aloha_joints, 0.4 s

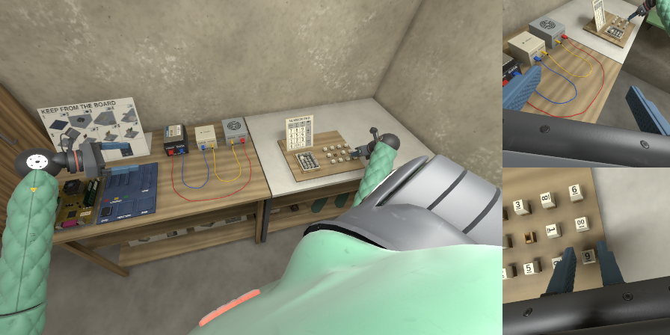R joints 1 17 67 90 28 -82 138, 397 -930 52, 49 -20 -85, -38 -92 0, 28. L joints 29 21 -25 105 -94 77 -49, 732 1 337, -1 -91 -42, -100 2 -1, 110. Torso joints 945. Base. Camera 122 -49 839, 51 -38 -77, -59 -81 0
[0.499, 0.372, -0.443, 1.840, -1.640, 1.345, -0.851, 1.00, 0.022, 0.300, 1.171, 1.568, 0.487, -1.434, 2.402, 0.25, 0.945, 0.000, 0.000, 0.000]

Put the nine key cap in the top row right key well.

[0.498, 0.372, -0.443, 1.840, -1.639, 1.345, -0.852, 1.00, 0.022, 0.298, 1.171, 1.561, 0.486, -1.426, 2.397, 0.25, 0.945, 0.000, 0.000, 0.000]
